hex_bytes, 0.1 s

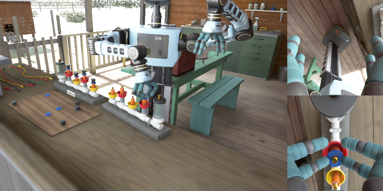R 30 430 940, 24 94 -24, -72 1 -69, 17, tips 19 -17 109, 19 16 109, -19 18 110, -19 -18 110. L 312 211 1017, 0 100 0, -93 0 -38, 112, tips 19 66 131, 19 -66 131, -19 -66 131, -19 66 131. Base. Camera 1465, 1 40 92, 100 -3 0

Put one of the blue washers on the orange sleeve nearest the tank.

800800800800800800A9380080080080080080080080D7FF8007F37FF800800800800800800000800800800800800800800800800800800800800800800
